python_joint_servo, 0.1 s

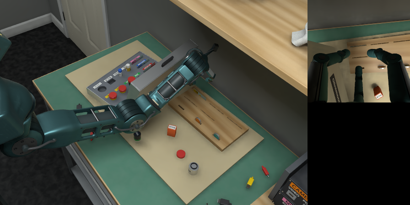R joints 2 61 62 42 -78 121, 758 63 1032, 40 12 -91, -45 -84 -31, 46, tips 0 -31 152, 27 16 153, -27 15 152. Torso joints 604. Base. Camera 92 -593 1900, 38 55 -75, 83 -55 1
arm.servo_j([0.041, 1.068, 1.087, 0.729, -1.366, 2.112])
arm.gripper.move(0.046)
arm.move_thumb(0.000, -0.031, 0.152)
arm.move_index(0.027, 0.016, 0.153)
arm.move_middle(-0.027, 0.015, 0.152)
torso.move(0.604)
base.move(0.000, 0.000, 0.000)

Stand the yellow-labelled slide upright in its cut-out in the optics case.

arm.servo_j([0.011, 1.047, 0.900, 0.745, -1.213, 1.885])
arm.gripper.move(0.045)
arm.move_thumb(0.000, -0.032, 0.152)
arm.move_middle(-0.027, 0.016, 0.152)
